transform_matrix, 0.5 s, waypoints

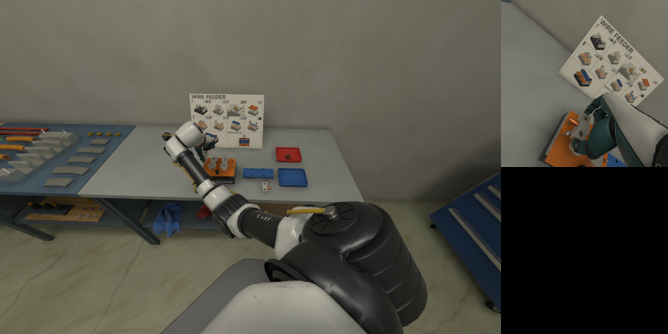R 620 -288 137, 0 0 -100, 71 -70 0, 30, tips 15 17 124, 15 78 125, 6 45 63, -10 42 56, -22 42 51. Base. Head -43 47. Camera 53 -57 675, 50 -46 -73, -68 -74 0
matrix: 0.699 0.715 -0.004 0.620 0.715 -0.699 -0.004 -0.288 -0.006 0.000 -1.000 0.137; gripper: 0.030; thumb: 0.015 0.017 0.124; index: 0.015 0.078 0.125; middle: 0.006 0.045 0.063; ring: -0.010 0.042 0.056; little: -0.022 0.042 0.051
base: 0.000 0.000 0.000
head: -0.744 0.820

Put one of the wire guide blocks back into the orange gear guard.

matrix: 0.701 0.713 0.007 0.630 0.713 -0.701 -0.002 -0.283 0.003 0.007 -1.000 0.131; gripper: 0.014; thumb: 0.017 0.038 0.120; index: 0.017 0.057 0.121
